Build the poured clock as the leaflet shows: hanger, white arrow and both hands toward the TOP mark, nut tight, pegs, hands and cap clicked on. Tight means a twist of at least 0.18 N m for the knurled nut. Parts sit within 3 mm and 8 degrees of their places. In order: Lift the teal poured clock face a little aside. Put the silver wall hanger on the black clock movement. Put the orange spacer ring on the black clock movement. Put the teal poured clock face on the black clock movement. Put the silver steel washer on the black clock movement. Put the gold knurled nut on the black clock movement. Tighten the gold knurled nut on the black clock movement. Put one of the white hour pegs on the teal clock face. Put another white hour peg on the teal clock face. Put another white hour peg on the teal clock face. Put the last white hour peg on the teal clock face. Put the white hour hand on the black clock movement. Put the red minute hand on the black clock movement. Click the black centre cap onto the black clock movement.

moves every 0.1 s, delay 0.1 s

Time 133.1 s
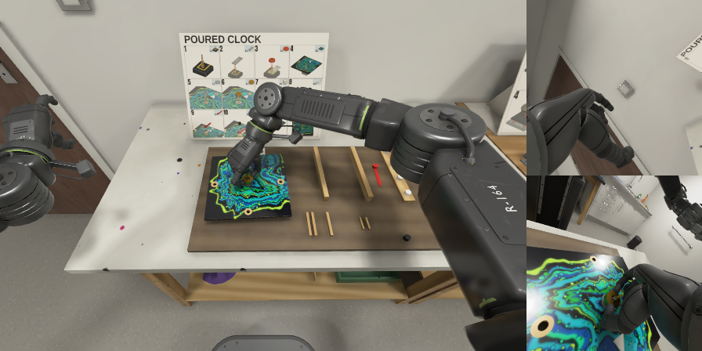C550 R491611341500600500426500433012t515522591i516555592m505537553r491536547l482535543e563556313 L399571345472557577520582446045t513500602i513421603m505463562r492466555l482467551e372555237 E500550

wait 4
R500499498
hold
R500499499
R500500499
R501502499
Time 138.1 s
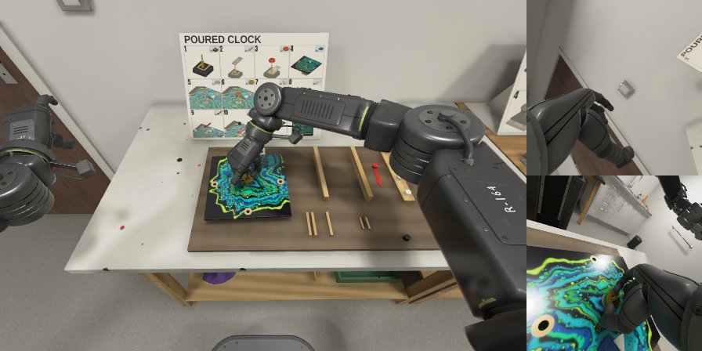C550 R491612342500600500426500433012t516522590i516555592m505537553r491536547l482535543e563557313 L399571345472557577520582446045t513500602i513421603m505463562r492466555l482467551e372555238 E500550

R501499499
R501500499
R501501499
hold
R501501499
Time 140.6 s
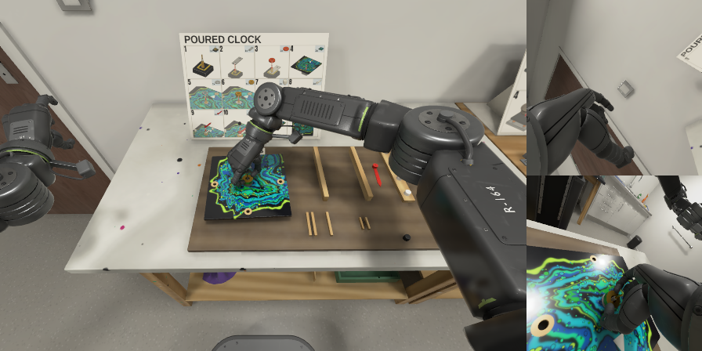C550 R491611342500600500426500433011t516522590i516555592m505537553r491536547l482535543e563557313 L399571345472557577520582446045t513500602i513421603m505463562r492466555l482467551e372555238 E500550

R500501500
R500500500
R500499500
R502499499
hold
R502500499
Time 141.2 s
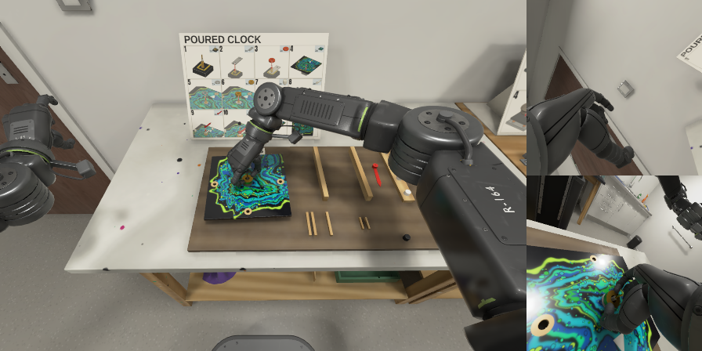C550 R491611342500600500426500433011t516522590i516555592m505537553r491536547l482535543e563557313 L399571345472557577520582446045t513500602i513421603m505463562r492466555l482467551e372555238 E500550

hold
R501501499
hold
R501501500
R501500500
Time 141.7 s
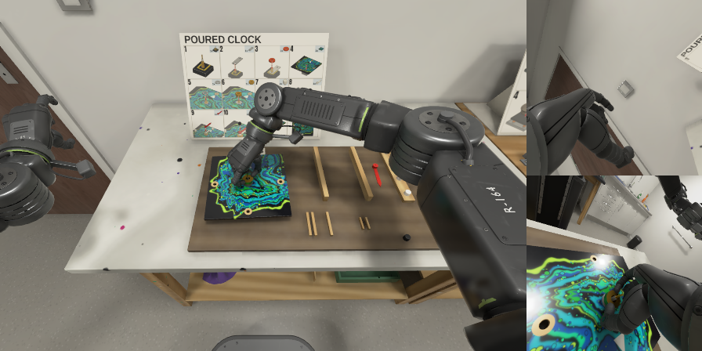C550 R491612342500600500426500433011t515522590i516556592m505537553r491536547l482535543e563557313 L399571345472557577520582446045t513500602i513421603m505463562r492466555l482467551e372555238 E500550

R501499500
R502498499
R502499498
R501500498
R501501498
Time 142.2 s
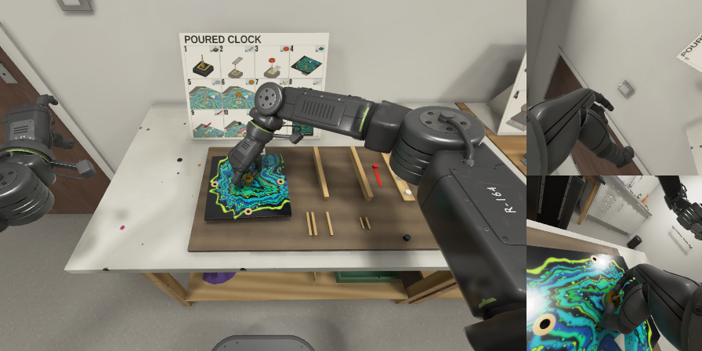C550 R492612342500600500426500433011t515523590i516556592m505537553r491536547l482535543e564557313 L399571345472557577520582446045t513500602i513421603m505463562r492466555l482467551e372555238 E500550

hold
R501501499
hold
R501499498
hold
hold
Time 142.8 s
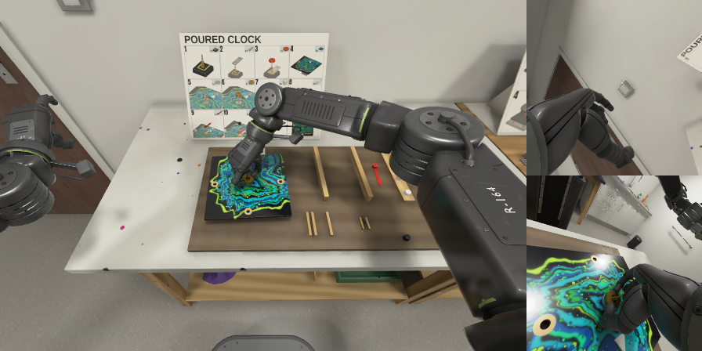C550 R492612342500600500426500433011t515523590i515556592m505537553r491536547l482535543e564557313 L399571345472557577520582446045t513500602i513421603m505463562r492466555l482467551e372555238 E500550

R501500498
R501501498
hold
R501502499t502506498i501490496
hold
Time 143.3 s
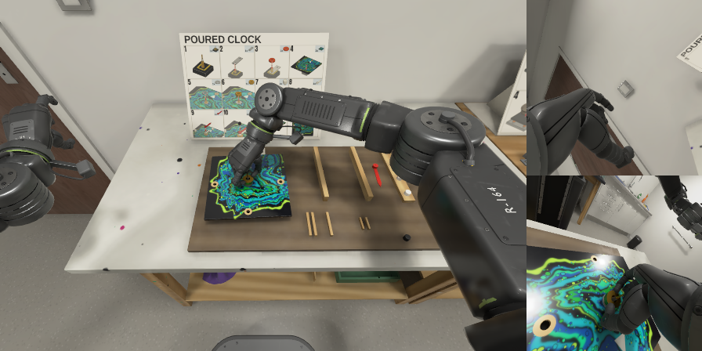C550 R492612341500600500426500433011t515523590i515556592m505537553r491536547l482535543e564557313 L399571345472557577520582446045t513500602i513421603m505463562r492466555l482467551e372555238 E500550

R501501499
hold
R501500499
hold
R502499498
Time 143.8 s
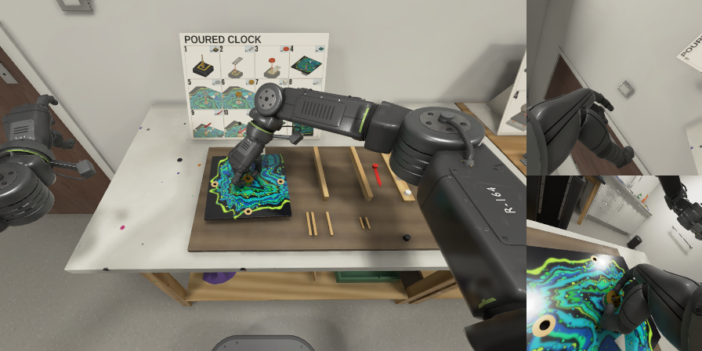C550 R492612342500600500426500433011t516522590i515555592m505537553r491536547l482535543e564557313 L399571345472557577520582446045t513500602i513421603m505463562r492466555l482467551e372555238 E500550

R502499497
R501499497
R500498497
R501497498
R501498499
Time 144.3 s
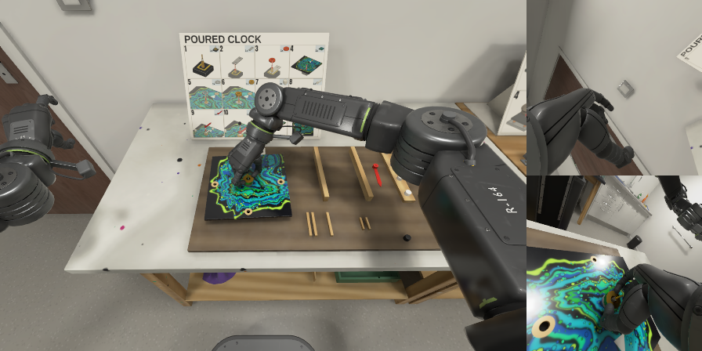C550 R492611341500600500426500433012t516522591i515555592m505537553r491536547l482535543e564557313 L399571345472557577520582446045t513500602i513421603m505463562r492466555l482467551e373555237 E500550

R502500499
hold
R501501499
R501501499
R501502499t501508496i501492496
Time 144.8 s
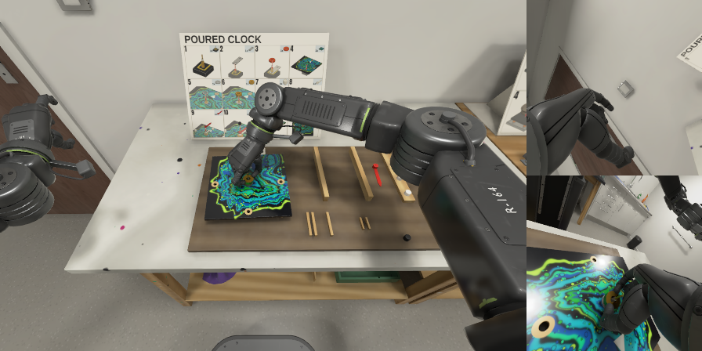C550 R492611341500600500426500433012t516522591i515555592m505537553r491536547l482535543e564557313 L399571345472557577520582446045t513500602i513421603m505463562r492466555l482467551e373555238 E500550

R501501498
R500500497
R499498498
R500499499
hold
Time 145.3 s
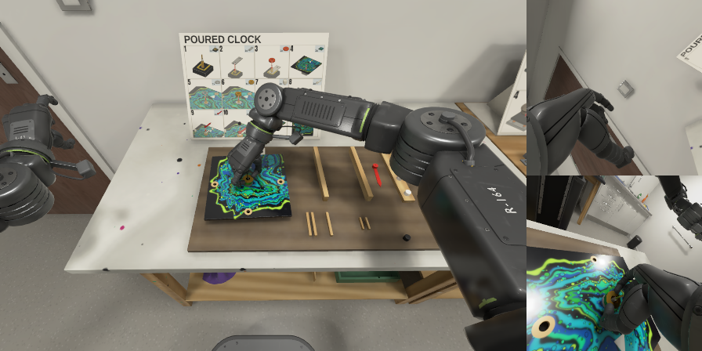C550 R491611341500600500426500433012t516522591i515555592m505537553r491536547l482535543e564557313 L399571345472557577520582446045t513500602i513421603m505463562r492466555l482467551e372555237 E500550

R500500499
R500501499
hold
hold
R499501498
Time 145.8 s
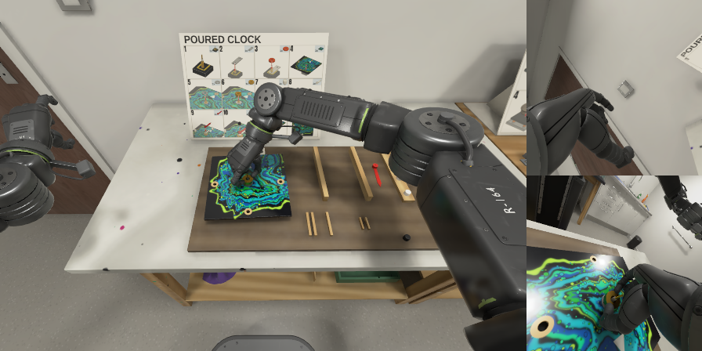C550 R491612341500600500426500433012t516522591i515555592m505537553r491536547l482535543e563557313 L399571345472557577520582446045t513500602i513421603m505463562r492466555l482467551e372555238 E500550

R498499499t499507497
R500499500
hold
R501500500
R501501500
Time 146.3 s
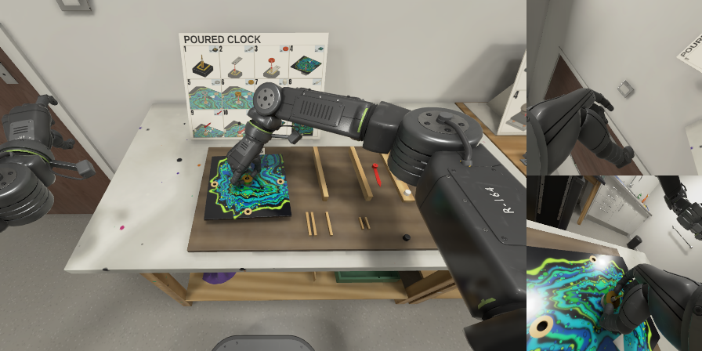C550 R491611342500600500426500433012t516522591i515555592m505537553r491536547l482535543e563558313 L399571345472557577520582446045t513500602i513421603m505463562r492466555l482467551e372555238 E500550

hold
R500501499
R499500500
R500499501
R501499501
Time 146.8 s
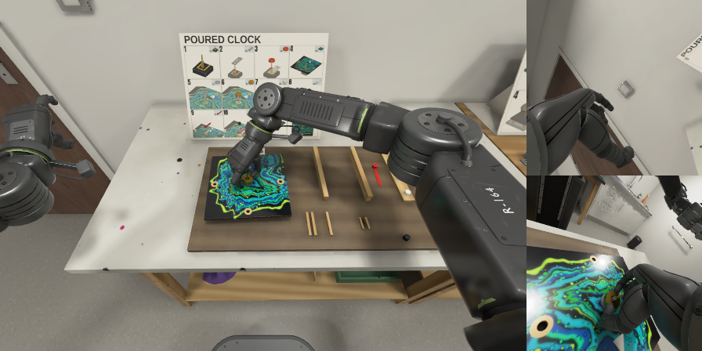C550 R491611342500600500426500433012t516522591i515555592m505537553r491536547l482535543e563558313 L399571345472557577520582446045t513500602i513421603m505463562r492466555l482467551e372555238 E500550

R502500501
hold
R502501500
R501501500
R500500501
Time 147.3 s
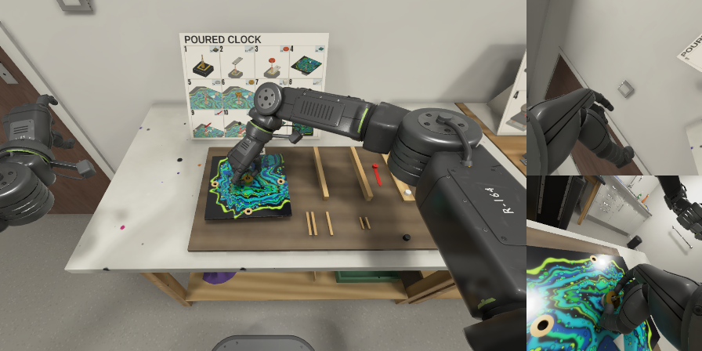C550 R491612342500600500426500433012t516522591i515555592m505537553r491536547l482535543e563558313 L399571345472557577520582446045t513500602i513421603m505463562r492466555l482467551e372555238 E500550

R501499501
R502499501
R502500500
hold
R502501499
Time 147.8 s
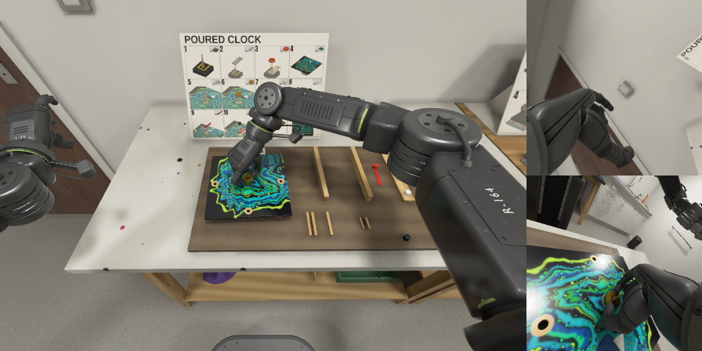C550 R491611342500600500426500433012t516522591i515555592m505537553r491536547l482535543e563558313 L399571345472557577520582446045t513500602i513421603m505463562r492466555l482467551e372555238 E500550

hold
R501501501
R502499501
R502499499
hold
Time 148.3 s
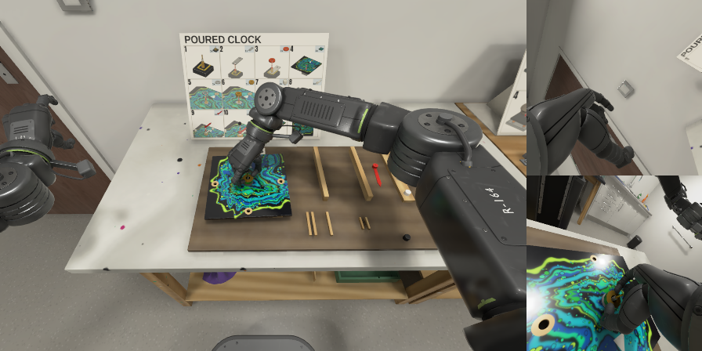C550 R492612342500600500426500433011t516522590i515555592m505537553r491536547l482535543e563558314 L399571345472557577520582446045t513500602i513421603m505463562r492466555l482467551e372555238 E500550

R501500498
R501501499
Rt499507497i501490496
R501501499
hold
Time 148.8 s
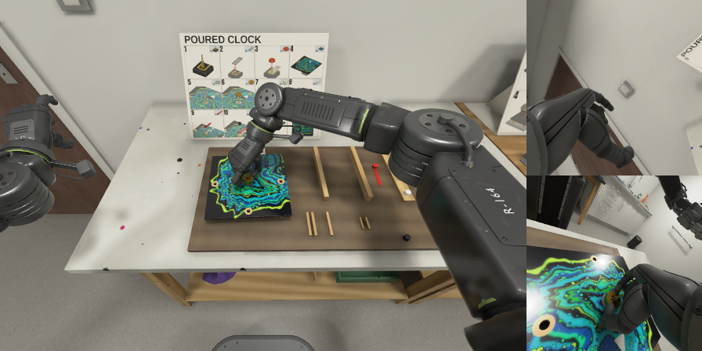C550 R492612342500600500426500433011t515522590i514555592m505537553r491536547l482535543e564558313 L399571345472557577520582446045t513500602i513421603m505463562r492466555l482467551e372555238 E500550

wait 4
R501499499
hold
hold
hold
R501500499
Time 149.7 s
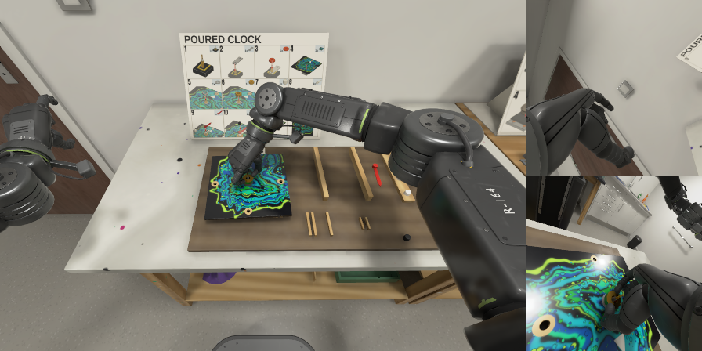C550 R492612342500600500426500433011t515522590i514555592m505537553r491536547l482535543e564558313 L399571345472557577520582446045t513500602i513421603m505463562r492466555l482467551e372555238 E500550

R501501499
hold
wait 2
R501500498
R501499497
hold
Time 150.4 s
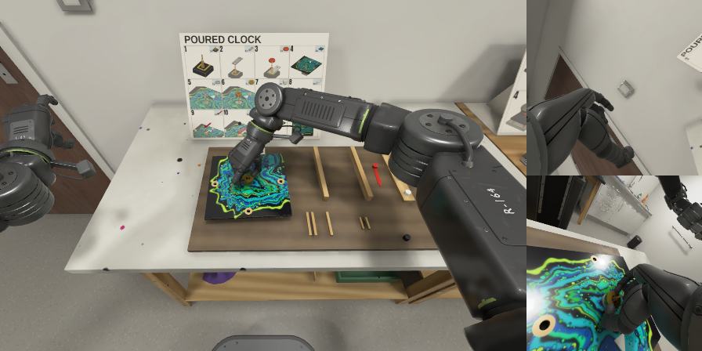C550 R492612342500600500426500433011t515522590i514555592m505537553r491536547l482535543e564558313 L399571345472557577520582446045t513500602i513421603m505463562r492466555l482467551e372555238 E500550

R501497497
R500498497
R500498497
R499497498
R499498498
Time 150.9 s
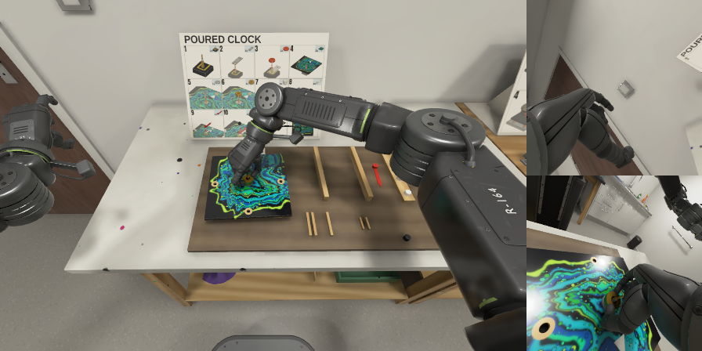C550 R492611341500600500426500433012t514522591i514555592m505537553r491536547l482535543e564558313 L399571345472557577520582446045t513500602i513421603m505463562r492466555l482467551e372555237 E500550

R501498498
R502500499
hold
R501501499
R501501499
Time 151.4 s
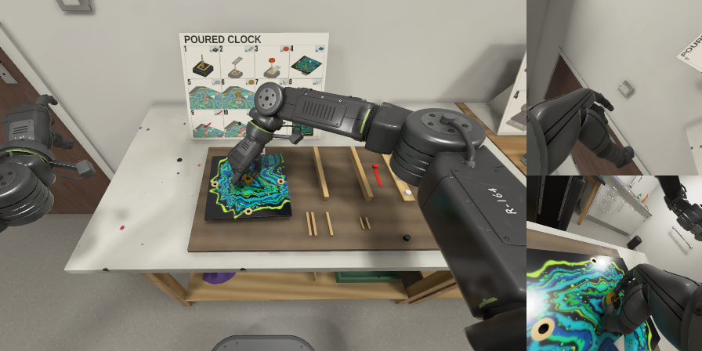C550 R492611341500600500426500433012t514522591i514555592m505537553r491536547l482535543e564558313 L399571345472557577520582446045t513500602i513421603m505463562r492466555l482467551e372555237 E500550

R501501499
R501501499
hold
R500501498
R500500499
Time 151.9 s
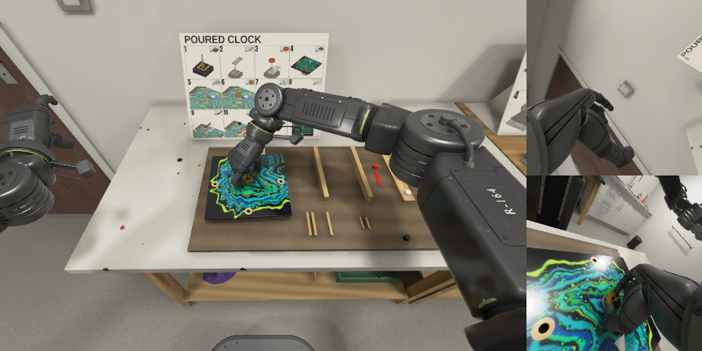C550 R492611341500600500426500433012t514522591i514555592m505537553r491536547l482535543e564558313 L399571345472557577520582446045t513500602i513421603m505463562r492466555l482467551e372555238 E500550

R499499500
R500499499
hold
R501500499
R501501499
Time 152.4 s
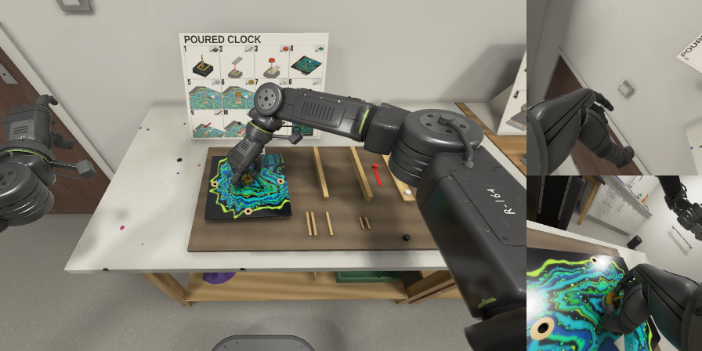C550 R491611341500600500426500433012t515522591i514555592m505537553r491536547l482535543e564558313 L399571345472557577520582446045t513500602i513421603m505463562r492466555l482467551e372555238 E500550

hold
R500502499
R499501499
R500499500
R501499500
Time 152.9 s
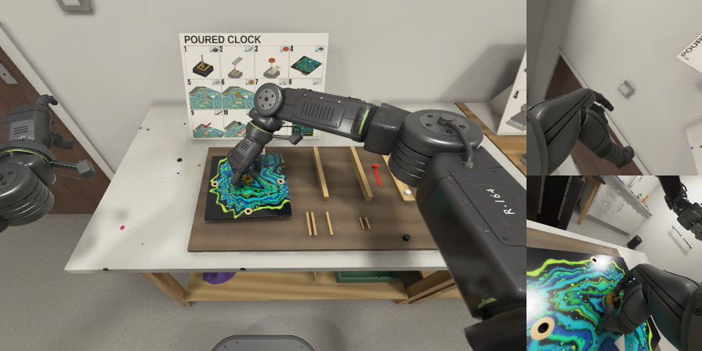C550 R491612341500600500426500433012t515522591i514555592m505537553r491536547l482535543e564558313 L399571345472557577520582446045t513500602i513421603m505463562r492466555l482467551e372555238 E500550

R502500500
hold
R502501499
hold
R501502500
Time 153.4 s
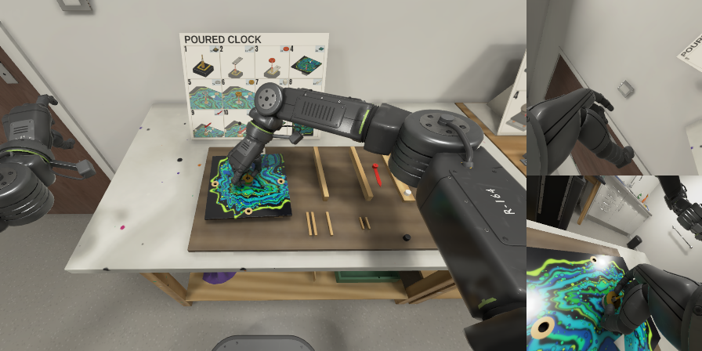C550 R492611341500600500426500433012t515522591i514555592m505537553r491536547l482535543e564558313 L399571345472557577520582446045t513500602i513421603m505463562r492466555l482467551e372555238 E500550

hold
hold
R501501499
hold
hold
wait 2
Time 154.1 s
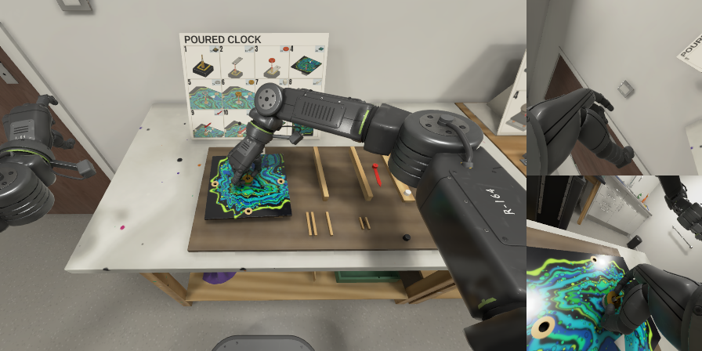C550 R491612342500600500426500433012t515522590i514555592m505537553r491536547l482535543e564558313 L399571345472557577520582446045t513500602i513421603m505463562r492466555l482467551e372555238 E500550

hold
hold
R501503499
R501504499e497498501
R501505499e495496502
R501499499e499501500
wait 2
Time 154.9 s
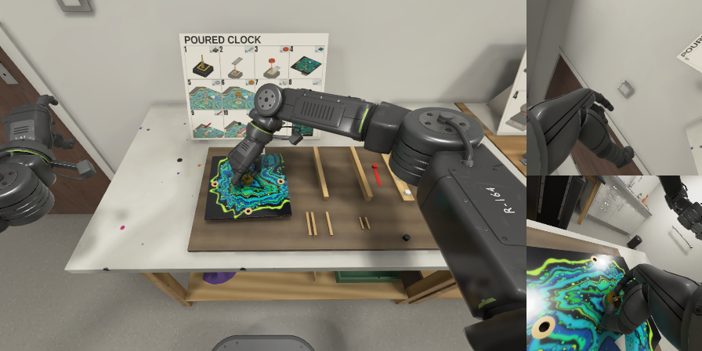C550 R491612342500600500426500433012t514522590i514555592m505537553r491536547l482535543e563557314 L399571345472557577520582446045t513500602i513421603m505463562r492466555l482467551e372555238 E500550

hold
hold
hold
hold
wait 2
R501500500500521500500e517493498
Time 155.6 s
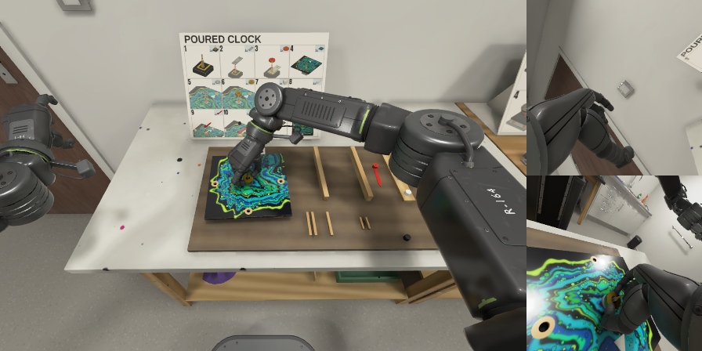C550 R492611341500600500426500433012t514522591i514555592m505537553r491536547l482535543e564558313 L399570345472557577520582446045t513500602i513421603m505463562r492466555l482467551e372555238 E500550

R501500500500542500500
R502500500500558500500
R502500499500563501500e537468491
R501499499500561501500
R501499498500557502500
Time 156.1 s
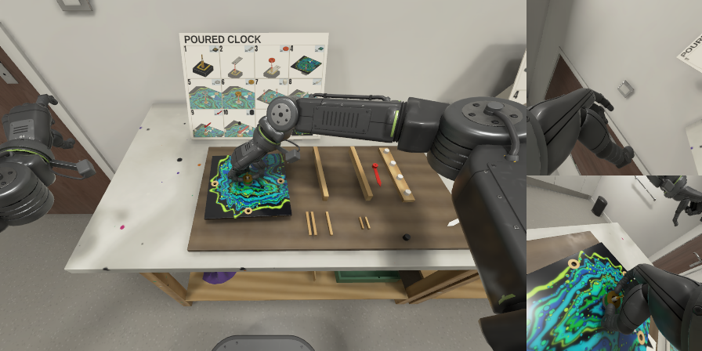C550 R491612342502600501401502489011t514522590i514555592m505537553r491536547l482535543e575552312 L399570345472557577520582446045t513500602i513421603m505463562r492466555l482467551e372555238 E500550

R501499498500553502500e496450495
R501499497500550502500e497472497
R501499497499549502500
R500499498500553502500
R500499499501559501500
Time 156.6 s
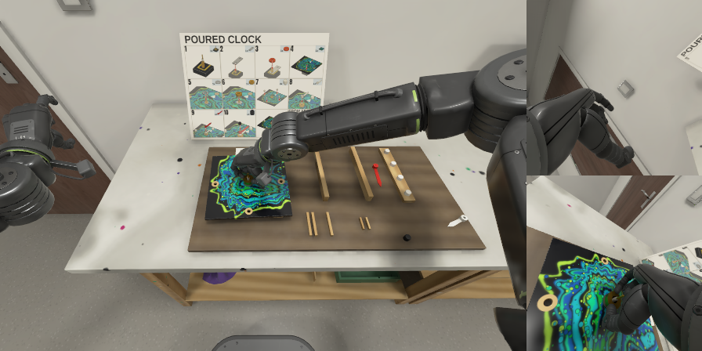C550 R492612341502600499419502559011t513523590i514556592m505537553r491536547l482535543e577537309 L399571345472557577520582446045t513500602i513421603m505463562r492466555l482467551e373555238 E500550

R500499499502564501500e470510509
R500499499502567501500e458503509
R500499499502568500500e444487506
R500499499501567499500e429472500
R500499499501567498500e426471495
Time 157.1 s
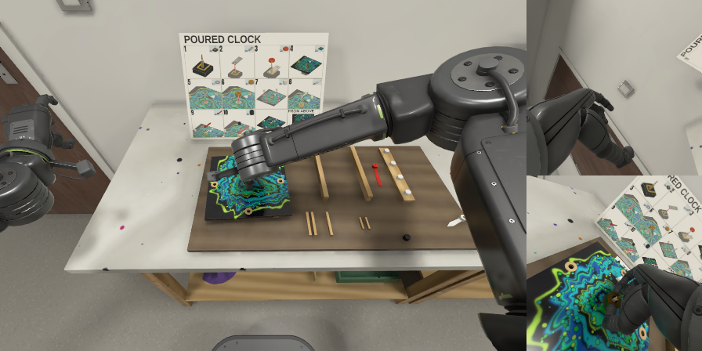C550 R491612341500600498496502600011t513523590i514555592m505537553r491536547l482535543e565538312 L399570345472557577520582446045t513500602i513421603m505463562r492466555l482467551e372555238 E500550

R501499499501568498500e426476490
R501499499501568498500e426480484
R501499499501567498500e426482478
R500498499501552499500e441488480
R499498499501532499500
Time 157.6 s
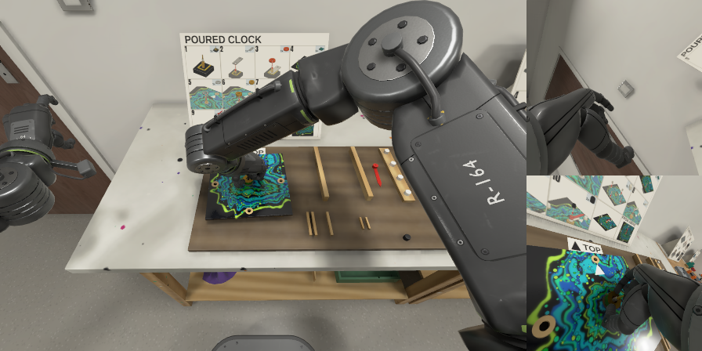C550 R492612342500600499578501562011t513522590i514555592m505538553r491536547l482535543e536527308 L400571345472557577520582446045t513500602i513421603m505463562r492466555l482467551e373555238 E500550

hold
hold
hold
hold
Rt501504498i501493497
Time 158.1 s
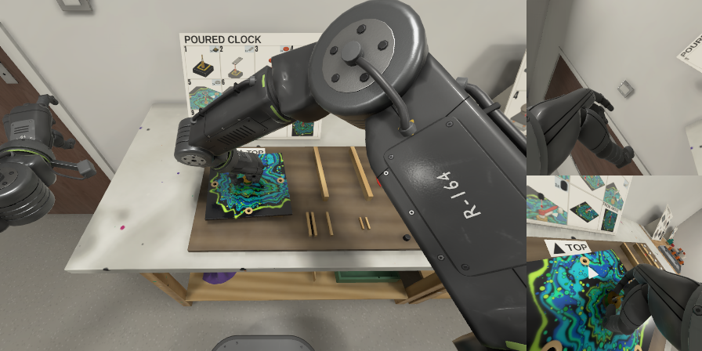C550 R492612342501600500589500546011t513522590i514555592m505538553r491536547l482535543e528526305 L400571345472557577520582446045t513500602i513421603m505463562r492466555l482467551e373555238 E500550

R501499498t500501500i500498500
Rt500499500i500501500
Rt500498500i500502500
Rt500497500i500502499
Rt500497500i500502499
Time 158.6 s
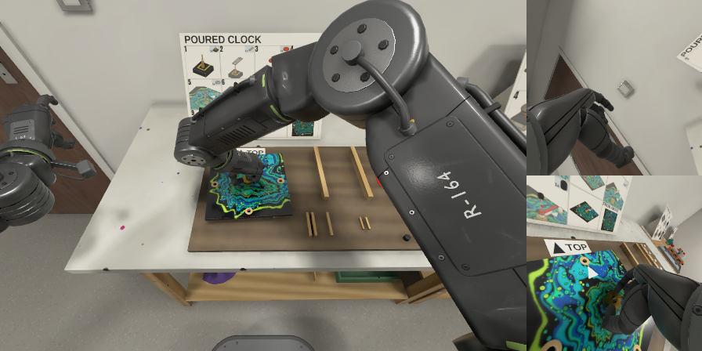C550 R492612342501600499589500546014t513521590i514557593m505538553r491536547l482535543e528526305 L400571345472557577520582446045t513500602i513421603m505463562r492466555l482467551e373555238 E500550

Rt499496500i499505499m500499502r500500501l500500501
Rt500497500m500500505r501497503l500499504
Rt501498500i500502500m500499506r500498505
Rm500500505r500499503
Rt501500500m500500505r500500502l501498503
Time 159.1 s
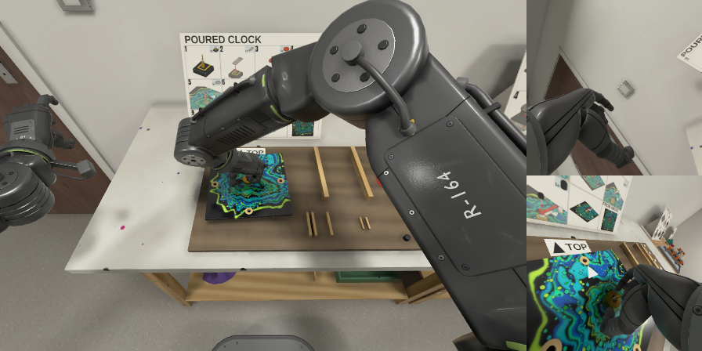C550 R492612342501600499589500546020t513517590i514562592m505537558r492533551l481534546e528526305 L400571345472557577520582446045t513500602i513421603m505463562r492466555l482467551e373555238 E500550

Rr500501503l501499503
R501500499500494500500r500501503l501500503
R501500499499475500500m500500501r500501503l500500501e522501508
R502500498499455501500r500500502l500500501e544507516
R502500498500441501500e561514520
